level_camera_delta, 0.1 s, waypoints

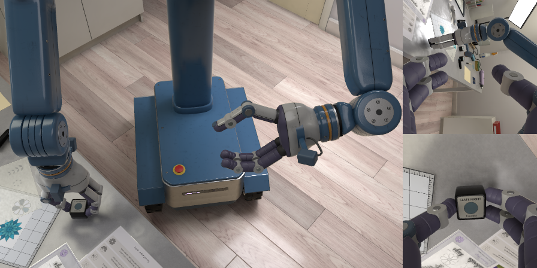R -252 708 379, 0 100 0, 100 0 3, 27, tips 0 -22 145, 12 23 146, -12 23 146. L 42 505 387, -97 21 -8, -22 -94 27, 50, tips 0 34 145, 12 -33 147, -12 -33 147. Camera 745, 0 78 63, 100 0 0

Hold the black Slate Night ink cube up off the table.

R506468501503508495486t500520492i500482495m500482495 L479495496493499511501t500500500i500500500m500500500
